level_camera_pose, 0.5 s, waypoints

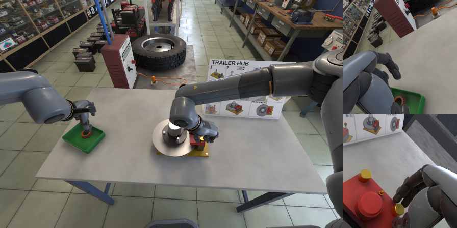R 132 517 317, -1 100 -1, 99 1 16, 24, tips 10 25 123, 25 64 124, 6 67 125, -13 42 59. L -320 444 350, 0 100 1, 29 1 -96, 29, tips 18 -16 108, 27 -78 109, 6 -44 75, -13 -40 66. Head -2 49. Camera 1481, 0 75 66, 100 0 0
R533629329499600499599501516024t500500500i500500500m500500500r500500500 L420611337500600501529501404029t500500500i500500500m500500500r500500500 E500500

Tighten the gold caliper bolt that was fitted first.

R533629329499600499599501516034t507497501i501508500m500505500r500499507 Lt500501500
